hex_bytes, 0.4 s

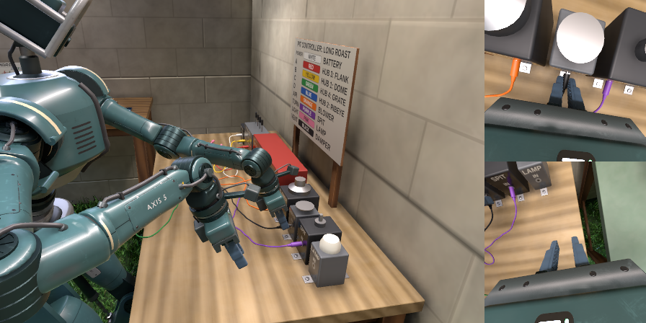R -2 440 534, 40 91 8, 20 0 -98, 26. L 121 527 781, 39 92 7, 18 0 -98, 11. Base. Camera 579, 0 40 92, 100 -1 0

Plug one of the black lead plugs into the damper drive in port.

800800800800800800C438267FD815800800800FFF7FC7FE800
